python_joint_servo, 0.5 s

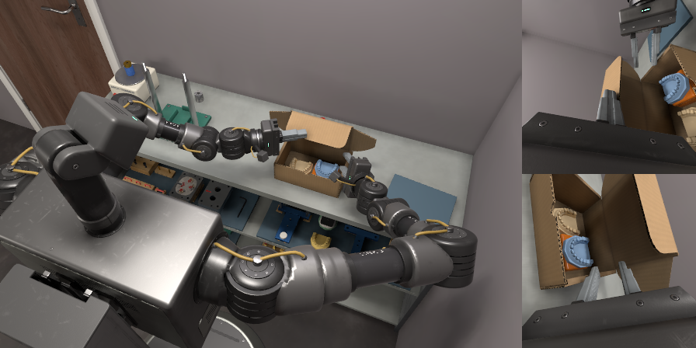R joints 75 58 -115 98 14 -10 5, 641 -298 116, 77 50 -41, 47 0 88, 35. L joints 71 8 -111 80 29 -13 -13, 630 -160 204, 53 -85 -1, -2 0 -100, 0. Torso joints 738. Base. Camera -173 -398 1123, 54 26 -80, 38 -92 -4
right.servo_j([1.307, 1.009, -2.010, 1.713, 0.249, -0.166, 0.079])
right.gripper.move(0.035)
left.servo_j([1.248, 0.141, -1.944, 1.388, 0.510, -0.232, -0.227])
left.gripper.move(0.000)
torso.move(0.738)
base.move(0.000, 0.000, 0.000)

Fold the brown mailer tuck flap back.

right.servo_j([1.328, 1.031, -2.007, 1.712, 0.220, -0.142, 0.090])
right.gripper.move(0.036)
left.servo_j([1.307, 0.175, -1.909, 1.430, 0.399, -0.262, -0.098])
torso.move(0.739)
